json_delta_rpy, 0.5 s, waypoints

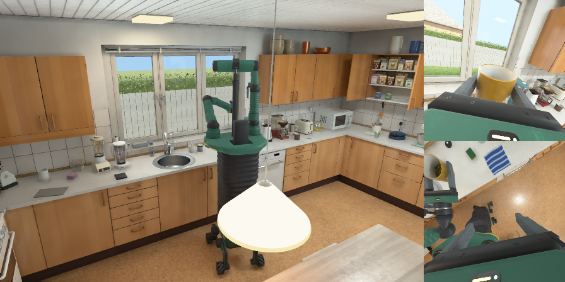R 376 -314 738, 0 0 -100, 0 -100 0, 110. L 598 -139 584, 97 -18 -14, -18 -98 0, 78. Base. Camera -2267 777 1161, 93 -23 -30, -24 -97 -1

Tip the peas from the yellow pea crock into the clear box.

{"right": {"position": {"x": 0.9, "y": -1.2, "z": -1.0}}, "left": {"rotation": {"roll": 0.1, "pitch": 0.4, "yaw": 0.2}, "grip": 0.60}, "base": {"forward": -45.4, "left": 142.6, "turn_left": 4.1}}
